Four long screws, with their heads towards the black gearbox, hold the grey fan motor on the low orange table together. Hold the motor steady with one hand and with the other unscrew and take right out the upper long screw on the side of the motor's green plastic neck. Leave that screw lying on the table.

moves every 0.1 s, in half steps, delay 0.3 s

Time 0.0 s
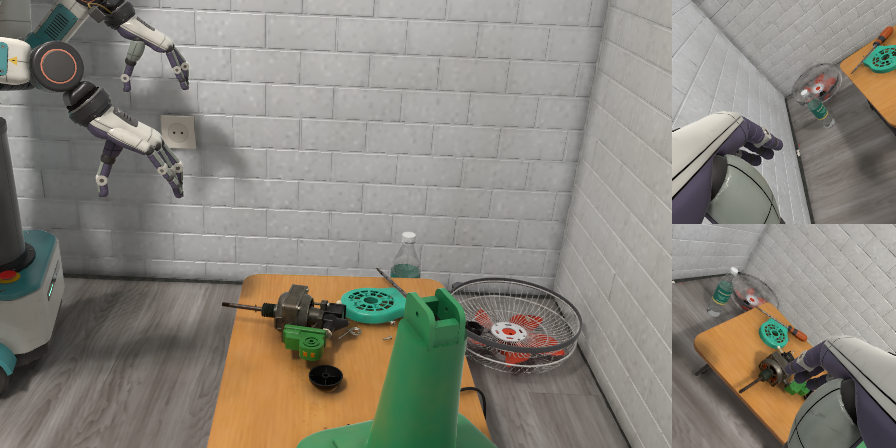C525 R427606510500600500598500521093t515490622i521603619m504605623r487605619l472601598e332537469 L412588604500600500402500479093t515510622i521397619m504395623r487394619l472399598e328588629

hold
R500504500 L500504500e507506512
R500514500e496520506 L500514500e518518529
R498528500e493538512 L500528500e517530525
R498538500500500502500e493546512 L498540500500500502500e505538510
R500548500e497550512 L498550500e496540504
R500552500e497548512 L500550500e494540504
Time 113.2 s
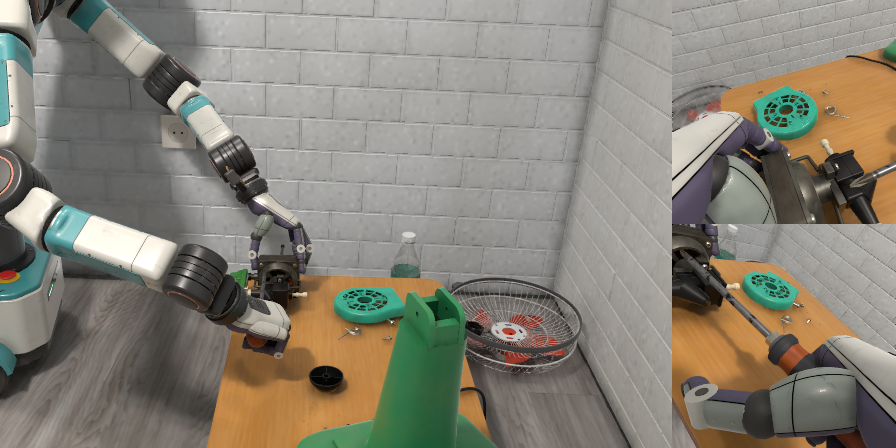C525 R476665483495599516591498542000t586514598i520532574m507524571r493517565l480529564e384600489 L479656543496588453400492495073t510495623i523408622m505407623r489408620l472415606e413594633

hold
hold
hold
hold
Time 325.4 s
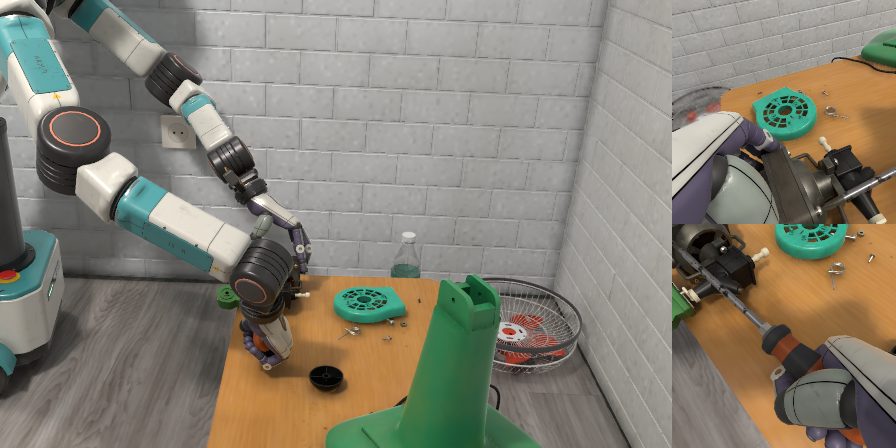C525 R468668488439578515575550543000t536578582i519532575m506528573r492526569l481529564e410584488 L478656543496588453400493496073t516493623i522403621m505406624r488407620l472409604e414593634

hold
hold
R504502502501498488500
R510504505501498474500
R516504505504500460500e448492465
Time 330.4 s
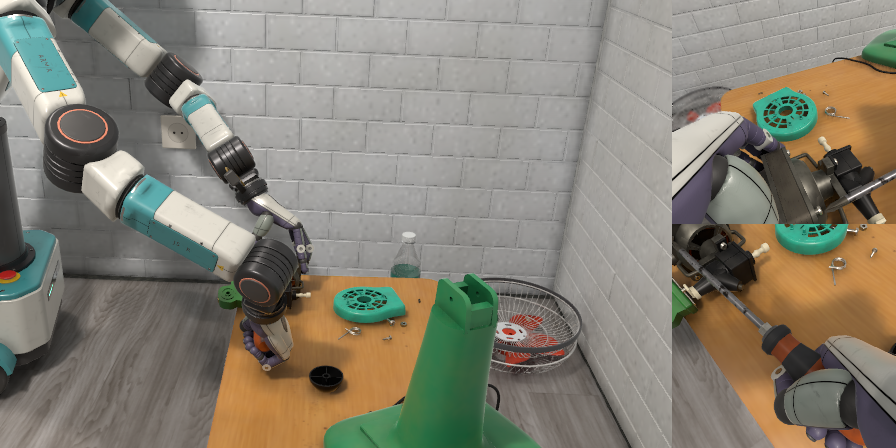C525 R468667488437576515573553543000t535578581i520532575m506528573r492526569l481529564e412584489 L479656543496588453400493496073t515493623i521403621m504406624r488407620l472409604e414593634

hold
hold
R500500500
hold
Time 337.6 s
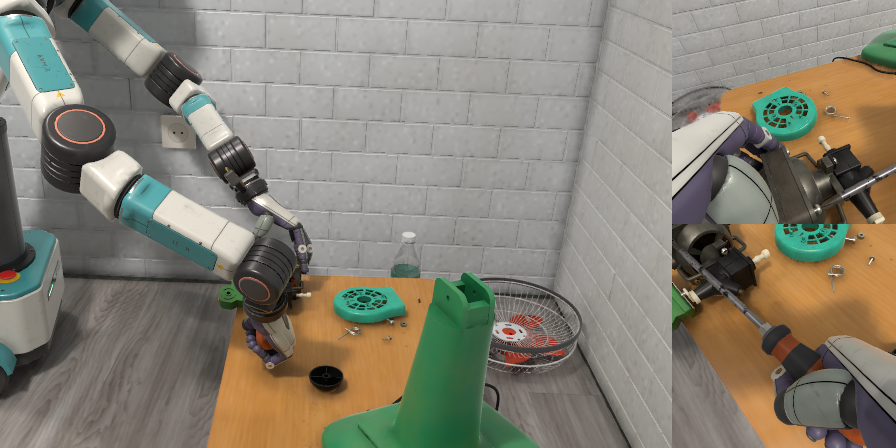C525 R469667488439578515575550543000t535578581i520532575m506528573r492526569l481529564e411584489 L479656543496588453400493496073t515492623i521403621m505405623r488405620l472409604e414593633

R502500502501500488500
R506502504501500474500
R512504505504500460500
R518506505505500448500e436494461
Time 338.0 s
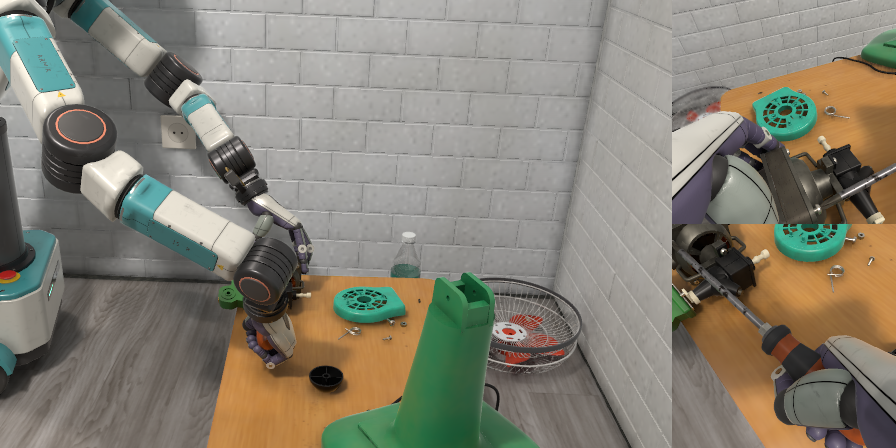C525 R469667488440579515575549543000t535578581i520532575m506528573r492526569l481529564e411584489 L479656543496588453400493496073t515492623i521403621m505405623r488405620l472409604e414593633

R520504505505500442500
R522500505505500440500 Lt501456486m500520499r499507501
R522498505505500442500
R522496505503500442500
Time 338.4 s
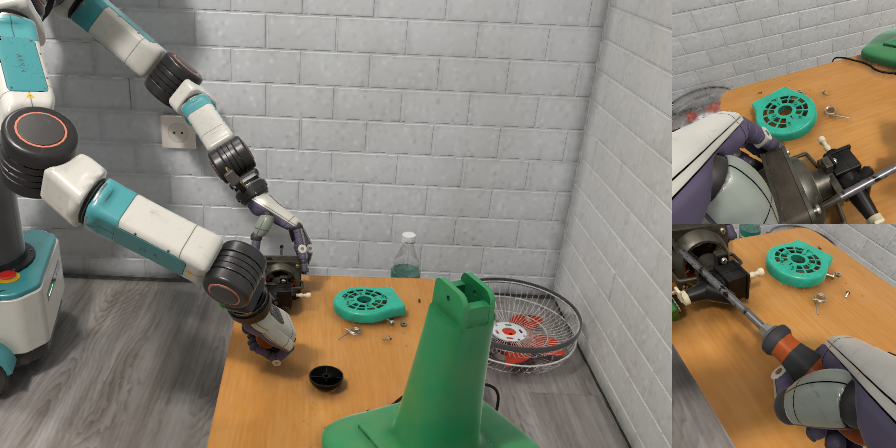C525 R473669489468593518587522544000t535578581i520532575m506528573r492526569l481529564e400583481 L479656543496588453400493496073t515492623i521403621m505405623r488405620l472409604e414593633

R520494505503500440500
R518492503505500442500
R518492501505500442500
R516490501503502442500t504502501i499500499
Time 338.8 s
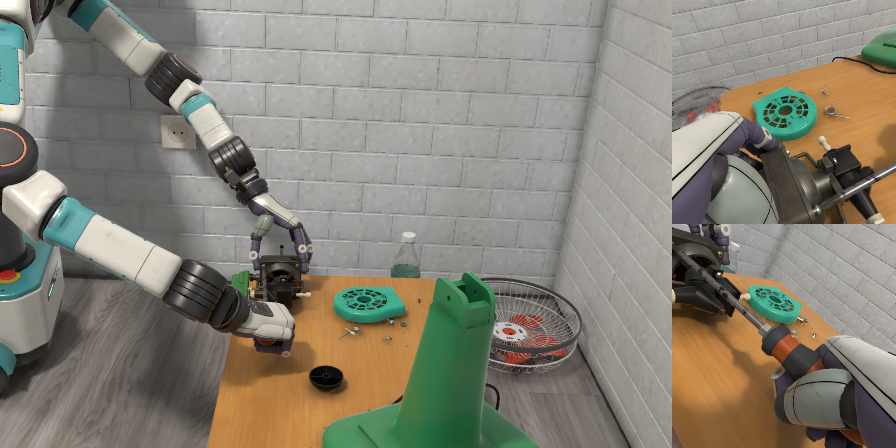C525 R481668490516596522586476544000t535578581i520532575m506528573r492526569l481529564e383592481 L479656543496588453400493496073t514492623i521403621m505405623r487405620l472409604e414593634

R514488503503502442500t502503500i499499497
R514486503505500442500t500503498i498499496
R512484503505500442500t496504492i499499493
R512484503505500444500t495504491i499498492
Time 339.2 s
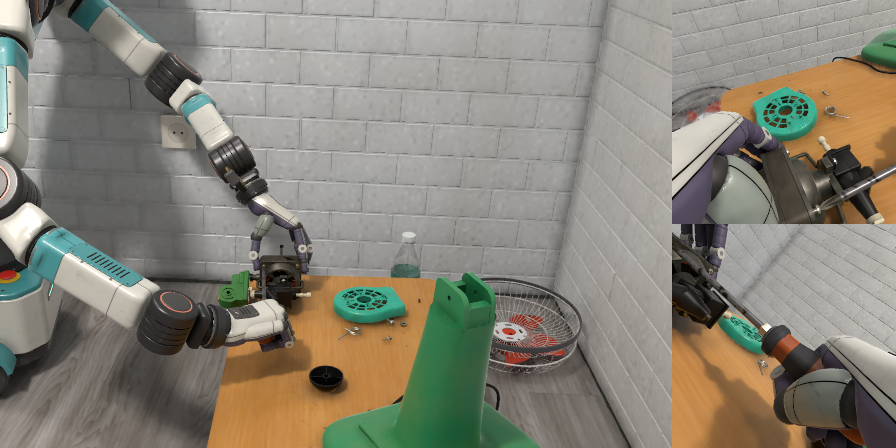C525 R485666490551583524571444543000t538578583i519532576m506528573r492526569l481529564e379604492 L479656543496588453400493496073t514492623i521403621m504405623r487405620l472409604e414593633

R508488500504500458500t496504491i501498490 Lt502456486
R506490500501500474500
R502496496
R500500494500500504500
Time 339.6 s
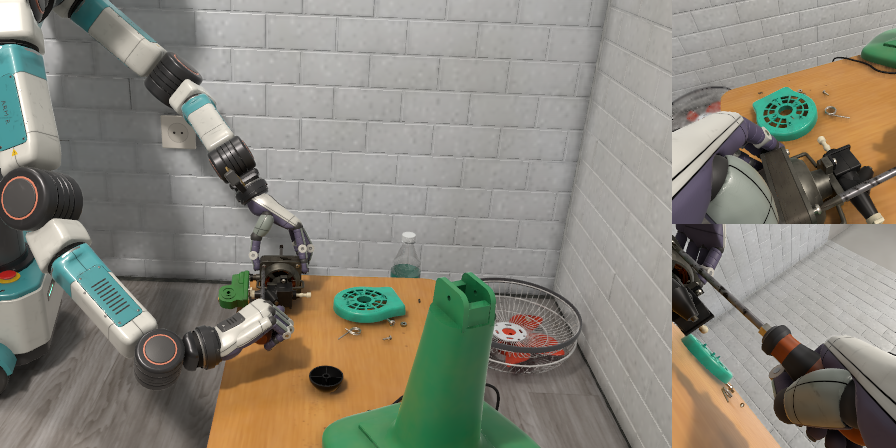C525 R489661490580553527541418540000t537578581i518532575m506528573r492526569l481529564e388611504 L479656543496588453400493496073t514492623i521403621m504405623r487405620l472409604e414593633

R499504490499500516500
R497508490499500526500
R492512492498500544500e436500469
R488518495495500560500e429484448
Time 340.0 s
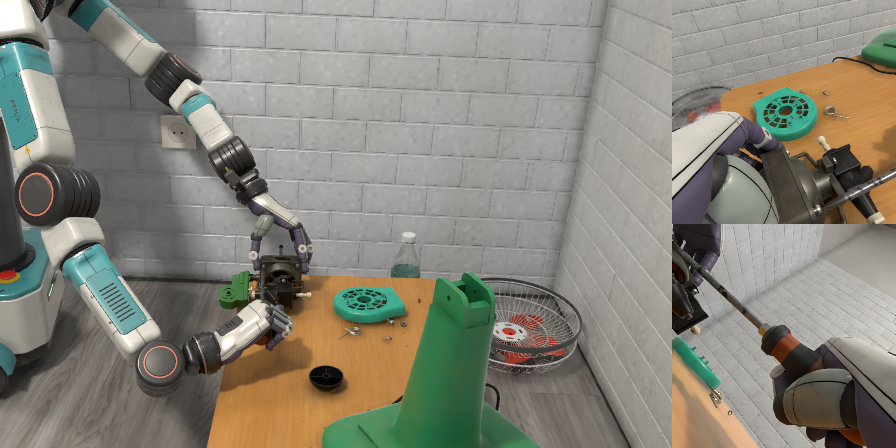C525 R489660489582550527537416540000t536578580i519531575m506528573r492526569l481529564e395609505 L479656543496588453400493496073t515492623i521403621m504405623r487405620l472409604e414593633

R484516499494500566500e445464435
R482514501494500568500e474442425
R480512499496500568500e504424422
R478510499496502568500e532416432
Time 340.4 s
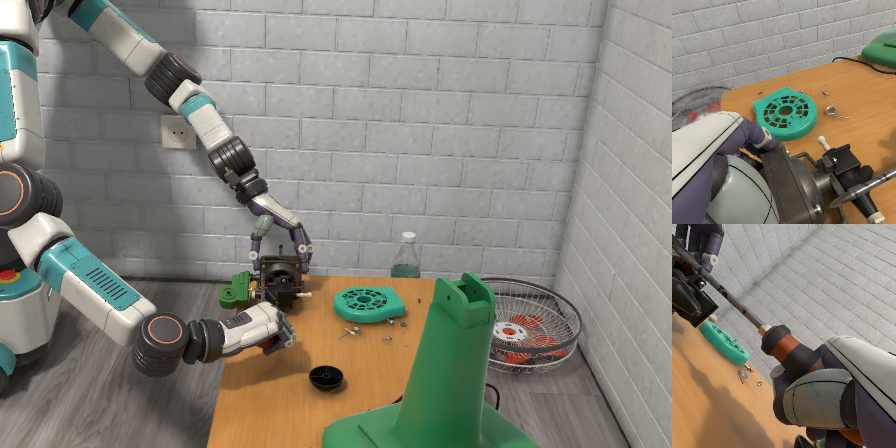C525 R486665488559577525564437543000t536578580i519531575m506528573r492526569l481529564e383608498 L479656543496588453400493496073t515492623i521403621m504405623r487405620l472409604e414593633

R476508499496502568500
R474504497496500568500
R474502495494500570500
R474496495494500570500
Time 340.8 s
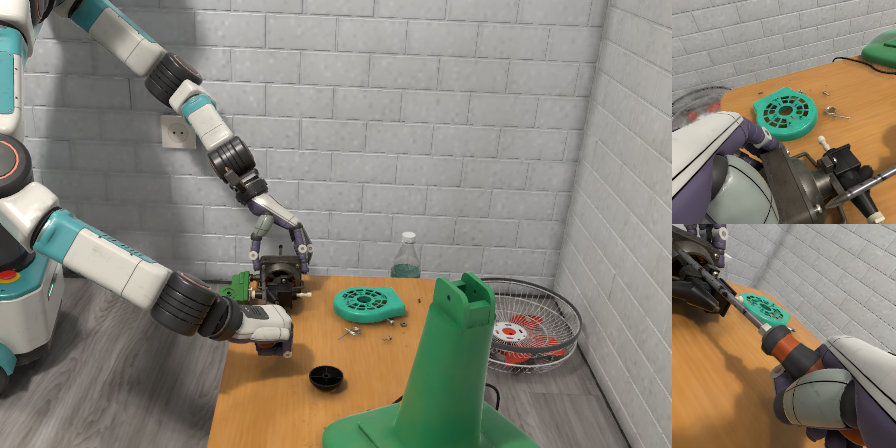C525 R480669488513597521587479545000t536578580i519531575m506528573r492526569l481529564e383593482 L479656543496588453400493496073t515492623i521403621m504405623r487405620l472409604e414593633

R474492497494502570500
R478492499494502566500
R484492503497500550500
R492492508500500530500
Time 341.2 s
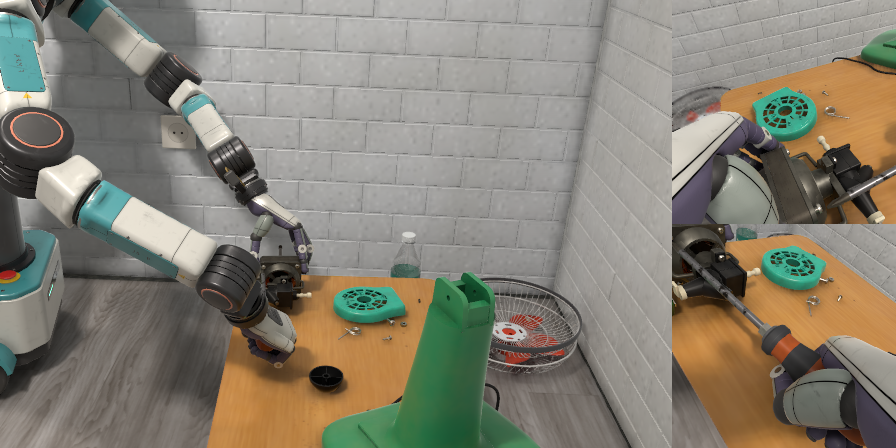C525 R471669486457589516584533544000t536578580i519531575m506528573r492526569l481529564e403583483 L479656543496588453400493496073t516492623i521403621m504405623r487405620l472409604e414593633

R496496508499498514500
R500498504500498504500 Lr500505500
hold
R500500502
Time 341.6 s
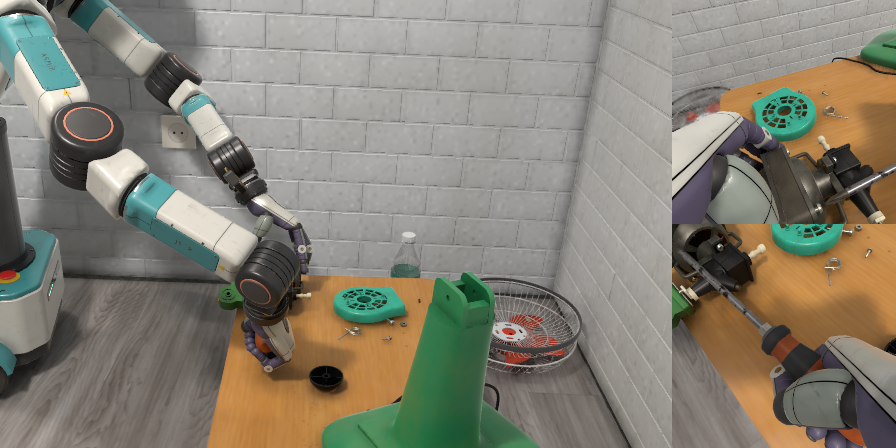C525 R468667486436575515573554542000t536578580i519531575m506528573r492526569l481529564e414583490 L479656543496588453400493496073t516492623i521403621m504405623r487406620l472409604e414593633

Lr499507501
hold
R502498502500500498500
R502498502500500496500
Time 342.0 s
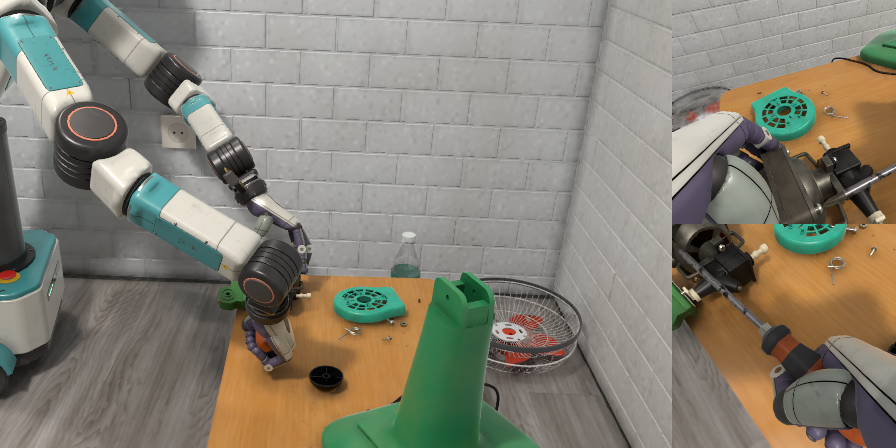C525 R468667487435575514572555543000t536578580i519531575m506528573r492526569l481529564e415583491 L478656543496588453400493496073t516492623i521403621m505405623r488406620l472409604e414593633

R502498504502500496500
R502500506502500496500 Lt499455485r500506500
R502500506500500494500
R502500506500500494500
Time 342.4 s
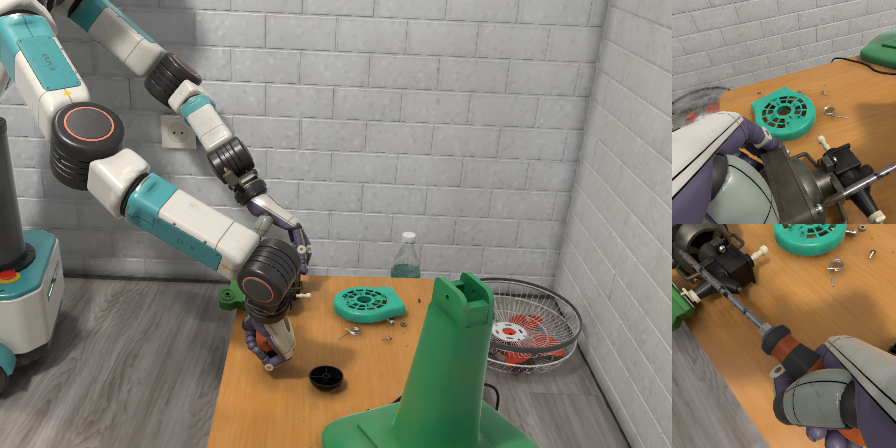C525 R469667487436576515573553543000t536578580i519531575m506528573r492526569l481529564e413583490 L478656543496588453400493496073t516492623i521403621m505405623r487406620l472409604e414593633

R502500506 Lr500508501
Rt503503502i500500499
Rt501504501i500501498
Rt497504498i500501496
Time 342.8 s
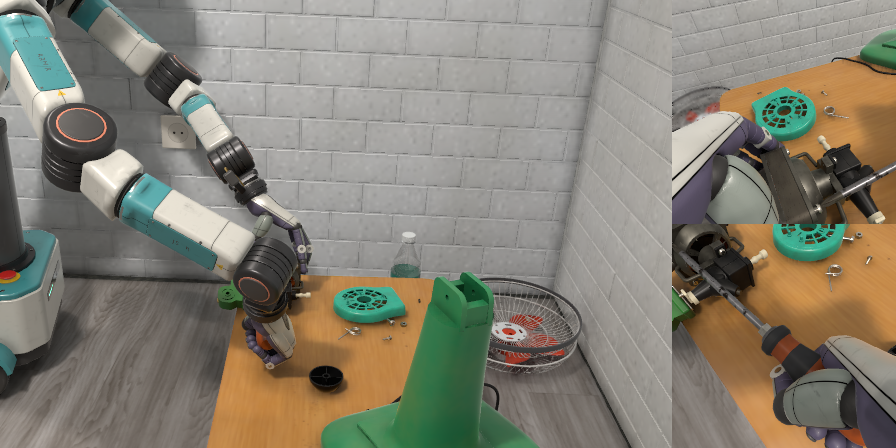C525 R469667488439578515575550543000t536578580i519531575m506528573r492526569l481529564e412583489 L478656543496588453400493496073t515492623i521403621m505405623r487406619l472409604e414593633

Rt495506492i500501493
Rt495505490i500500492
Rt495505490i500499491
hold
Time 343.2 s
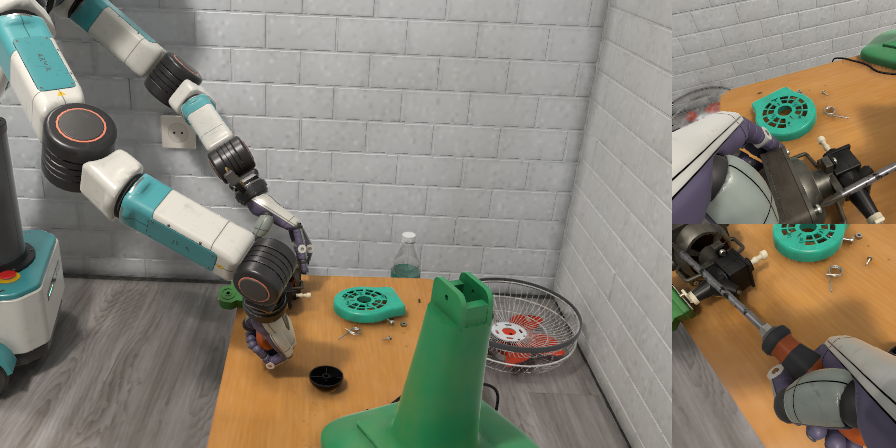C525 R469667488439578515575550543000t537578584i519532576m506528573r492526569l481529564e411583489 L479656543496588453400493496073t515492623i521403621m505405623r488406620l472409604e414593633

hold
R498500500
R498498500
hold
hold
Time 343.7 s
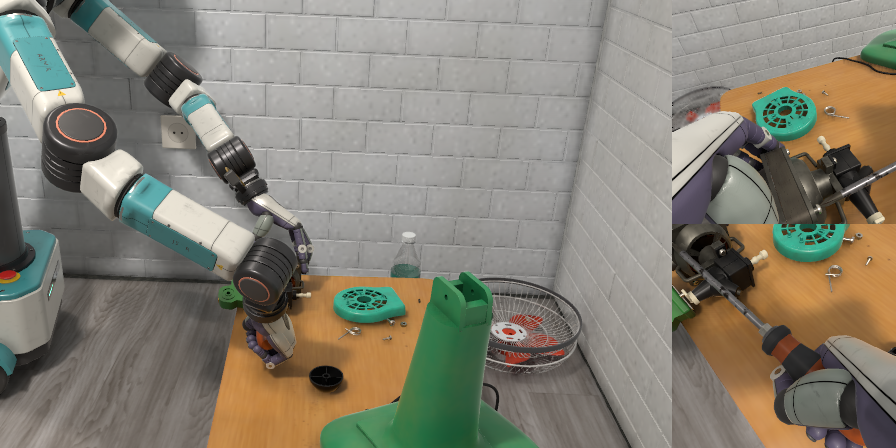C525 R469667488439578515575550543000t536578582i519532575m506528573r492526569l481529564e411583489 L479656543496588453400493496073t515492623i521403621m505405623r488406620l472409604e414593633

R498500502
hold
R500498502
hold
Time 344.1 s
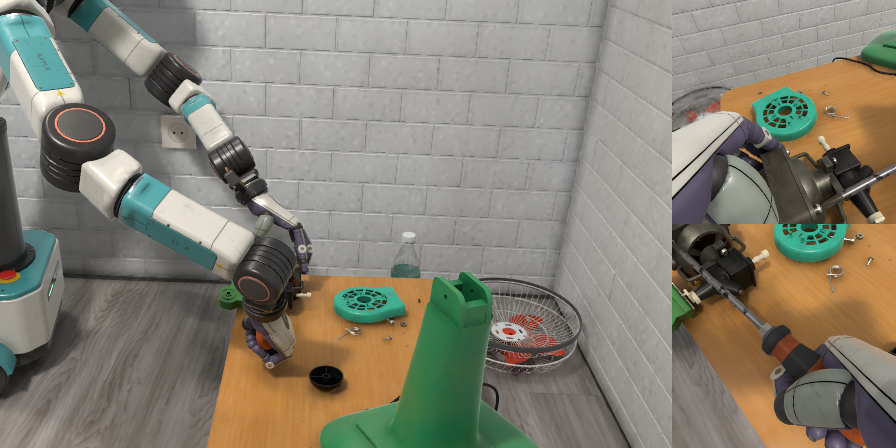C525 R469667488439578515575550543000t536578582i519532575m506528573r492526569l481529564e411583488 L479656543496588453400493496073t515492623i521403621m504405623r488406620l472409604e414593633

hold
R504502502501500488500
R510504505501500474500
R514504505504498460500
R518502505505498448500e434492458
